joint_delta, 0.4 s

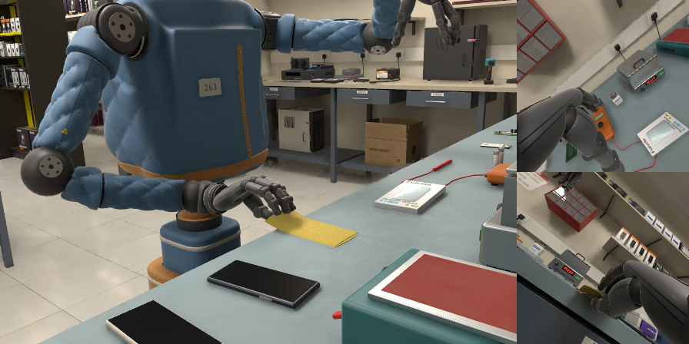R joints 13 42 -70 113 -80 -71 108, 434 -172 13, 87 0 -50, 50 0 87, 22, tips 25 38 124, 26 74 125, 6 78 127, -15 76 123. L joints 84 34 -47 106 55 -109 51, 546 190 328, 0 0 -100, -100 0 0, 96, tips 17 13 122, 29 -106 123, 6 -107 125, -18 -107 121. Torso joints 387. Camera 987 -849 330, -64 72 -25, 75 66 -4

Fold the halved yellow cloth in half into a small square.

R500500500500500500500482t500500500i498480497m500480498r502481498
